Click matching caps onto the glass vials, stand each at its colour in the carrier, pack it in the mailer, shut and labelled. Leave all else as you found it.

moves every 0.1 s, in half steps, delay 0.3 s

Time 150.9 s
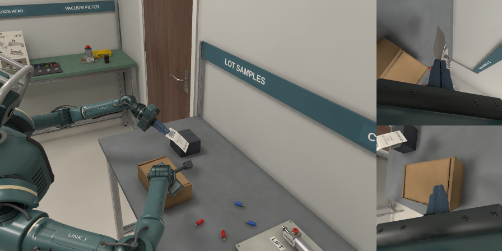C530 R491687468512571570568546442000e475646356 L483670524577549460548413487000e369664544

L492498444500538500500
L492500444500538500500
L491502446500538500500
L490504449500538500500
L491508452500538500500
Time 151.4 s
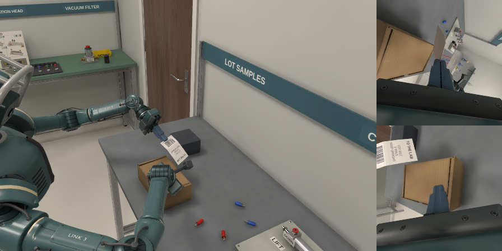C530 R491687468512571570568546442000e475646356 L481670509559549436541413471000e378665540

L490516457500536500500
L492520469500530500500
L495522483501522502500
L498516492
L499506498500504500500
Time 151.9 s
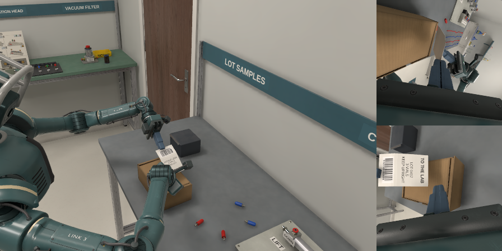C530 R492688468512571570568546442000e475646356 L478672496534549420528413459000e388665534

hold
hold
L496516501500498500500
L493532504
L490538509498498501500
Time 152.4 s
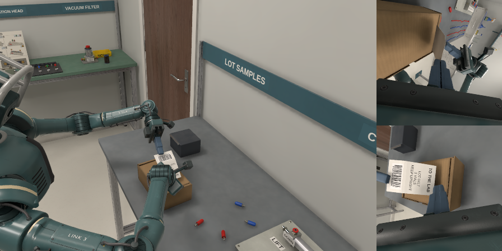C530 R491687468512571570568546442000e475646356 L478675495527549418525414456000e390665533

R499502503 L490534514
R493508517 L488532516
R484514536 L489532518
R475520554 L491534518
R469526562 L492534513
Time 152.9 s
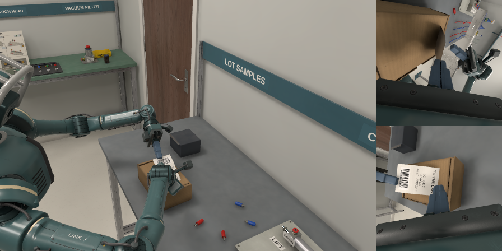C530 R491688469512571570568546442000e475647357 L476683497528549417526413458000e386669533

R476526550e503510547 L492532509
R485524532 L494530508
R494524514 L497518505
R496524506 L501506502500500500514
R500516500 L500500500
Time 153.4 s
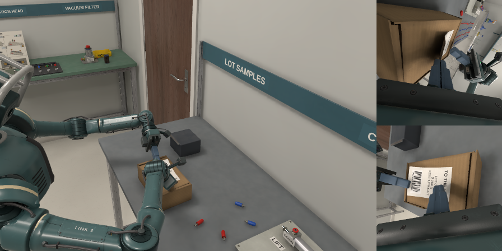C530 R485694482512571570568546442000e476650369 L473691501528549417526413458000e384672533

R500514500500500500500
hold
L499500503
L492500515
L484500530
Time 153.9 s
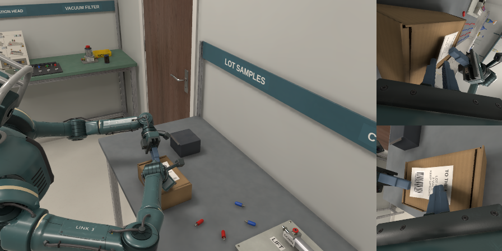C530 R485696483512569571568546443000e476651370 L473693501529549418526413458014e384672533

L479500538
L480502536
L486512523
L495518512
L499516504
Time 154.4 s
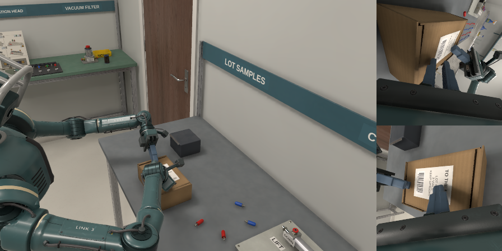C530 R485696483512569571568546443000e476651370 L470692507529549418526413458014e381672535

L499514504
hold
hold
R500512500 L499514504
R499510503
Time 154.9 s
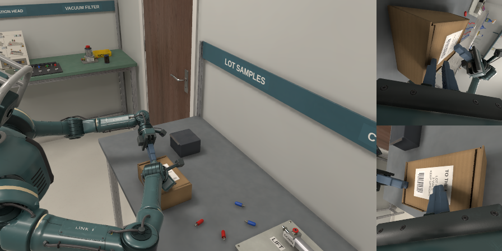C530 R485696483512569571568546443000e476651370 L468694509529548417524412458013e381672535

R492510520
R483510539 L499514504
R476510556
R472512564
R471512562
R471512562e490504562 L502516493
R474512557e490498556
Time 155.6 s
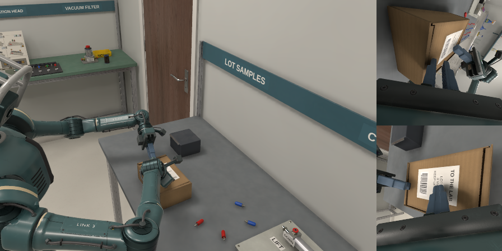C530 R482696490513570570568545442000e476652379 L468694510529548417525413458013e380672536

R476512550e490502547
R486512534501498502500e491508532
R494512514
R510512491
R525510473
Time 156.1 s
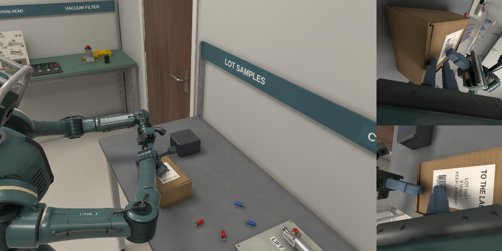C530 R477696503513570570568545442000e474652390 L468694510530548418525413458013e380672536

R542510455
R551512444
R551512444
R549512444
R548512447
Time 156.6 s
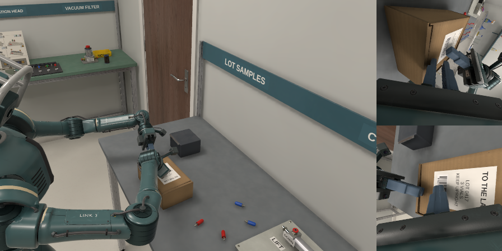C530 R481696498511569571568547444000e475652383 L469693509529548417524412458013e380672536

R542512455
R528512470
hold
hold
R510512493
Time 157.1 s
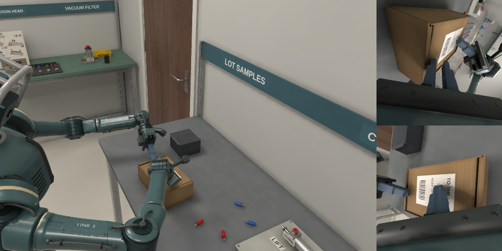C530 R490696486511569572568547444000e476652373 L469694509529547417524412459013e381672535

R510508493 L497510503
R510490491e503484495 L496492506
R508468487496502499540e505470488 L494472508503500503540
R503450489497500499540 L493452511503500501540
R500450485499500498540 L488442510500500500540
R502456466500500500540 L473450513500500500540
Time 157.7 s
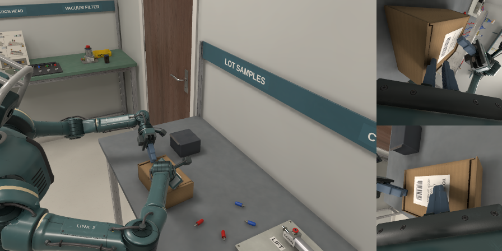C530 R492694485512570570568546443000e477649372 L468692510529548417525413458015e380671536

R502462441500500500540 L454464513500500500540
R495476420502498499540 L432476509497500499534
R490488411503498501540 L420488505
R488496409503500501536 L430494504497500499500
R489496413 L450496501
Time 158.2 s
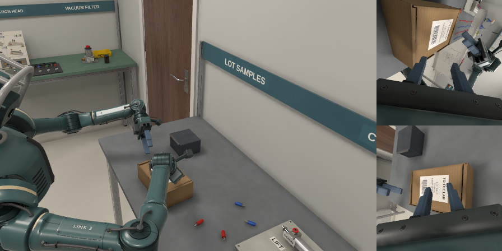C530 R492683475512570570568545443040e476644360 L460680513529549418525413458060e370668542

R491498432500498500500 L475498500
R496498453500498500500 L492500501
R497500476 L501502502
hold
hold
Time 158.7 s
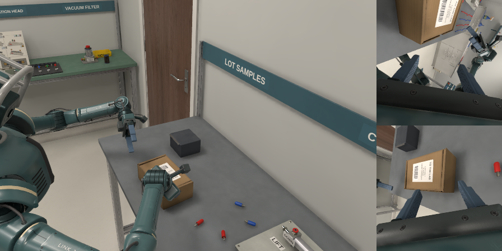C530 R489681454512569572569547444080e470644340 L447679513530547417525412459080e358668545

hold
hold
hold
hold
hold
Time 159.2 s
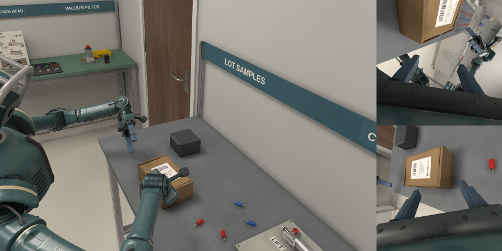C530 R489681452511569572569547444080e470644339 L447679513529547417525412459080e359668545

hold
hold
hold
hold
hold
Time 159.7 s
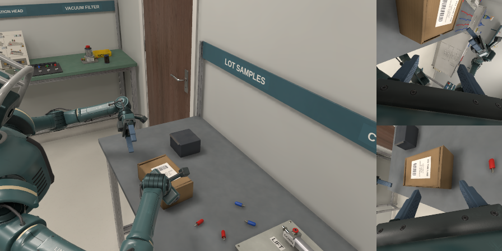C530 R489681452511569572569547444080e470644339 L447679513529547417525412459080e359668545

done
